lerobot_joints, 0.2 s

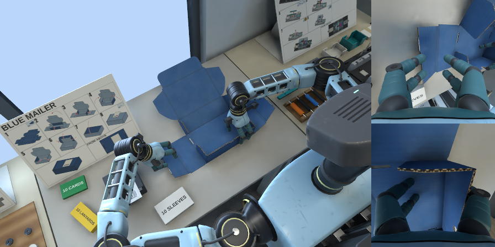R joints 81 28 -92 101 -90 88 73, 397 -60 804, -17 -1 -99, -99 0 17, 67, tips 19 -43 130, 19 41 131, -19 41 131, -19 -37 130. L joints 92 75 -101 108 -67 66 -63, 436 247 850, 1 -48 -88, 2 -88 48, 32, tips 19 27 131, 19 -21 130, -19 -21 130, -19 28 131. Torso joints 606. Base. Camera 21 345 1752, 48 -22 -85, -51 -86 -6
{"right_j1.pos": 80.6, "right_j2.pos": 28.3, "right_j3.pos": -92.3, "right_j4.pos": 100.9, "right_j5.pos": -90.1, "right_j6.pos": 88.4, "right_j7.pos": 72.8, "right_grip.pos": 60, "right_thumb_x.pos": 18.5, "right_thumb_y.pos": -42.7, "right_thumb_z.pos": 130.3, "right_index_x.pos": 18.6, "right_index_y.pos": 40.8, "right_index_z.pos": 130.7, "right_middle_x.pos": -18.6, "right_middle_y.pos": 41.4, "right_middle_z.pos": 130.7, "right_ring_x.pos": -18.6, "right_ring_y.pos": -37.3, "right_ring_z.pos": 130.5, "left_j1.pos": 91.9, "left_j2.pos": 74.9, "left_j3.pos": -100.9, "left_j4.pos": 108.3, "left_j5.pos": -67.1, "left_j6.pos": 66.3, "left_j7.pos": -62.5, "left_grip.pos": 29, "left_thumb_x.pos": 18.5, "left_thumb_y.pos": 27.5, "left_thumb_z.pos": 130.8, "left_index_x.pos": 18.6, "left_index_y.pos": -21.0, "left_index_z.pos": 129.8, "left_middle_x.pos": -18.6, "left_middle_y.pos": -21.0, "left_middle_z.pos": 130.2, "left_ring_x.pos": -18.6, "left_ring_y.pos": 28.0, "left_ring_z.pos": 131.4, "t1.pos": 605.7, "forward.pos": 0.0, "left.pos": 0.0, "turn_left.pos": 0.0}

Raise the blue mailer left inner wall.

{"right_j1.pos": 79.5, "right_j2.pos": 28.0, "right_j3.pos": -92.5, "right_j4.pos": 99.1, "right_j5.pos": -89.1, "right_j6.pos": 88.2, "right_j7.pos": 71.2, "right_grip.pos": 59, "right_thumb_x.pos": 18.6, "right_thumb_y.pos": -42.3, "right_thumb_z.pos": 131.2, "right_index_x.pos": 18.6, "right_index_y.pos": 39.2, "right_index_z.pos": 130.9, "right_middle_x.pos": -18.6, "right_middle_y.pos": 38.9, "right_middle_z.pos": 130.8, "right_ring_x.pos": -18.6, "right_ring_y.pos": -40.8, "right_ring_z.pos": 130.8, "left_j1.pos": 87.3, "left_j2.pos": 74.4, "left_j3.pos": -102.5, "left_j4.pos": 105.4, "left_j5.pos": -68.2, "left_j6.pos": 62.3, "left_j7.pos": -67.0, "left_grip.pos": 35, "left_thumb_x.pos": 18.5, "left_thumb_y.pos": 27.8, "left_thumb_z.pos": 130.6, "left_index_x.pos": 18.6, "left_index_y.pos": -27.0, "left_index_z.pos": 130.5, "left_middle_x.pos": -18.6, "left_middle_y.pos": -27.7, "left_middle_z.pos": 131.0, "left_ring_x.pos": -18.6, "left_ring_y.pos": 28.0, "left_ring_z.pos": 131.4, "t1.pos": 605.1, "forward.pos": 0.0, "left.pos": 0.2, "turn_left.pos": 0.0}
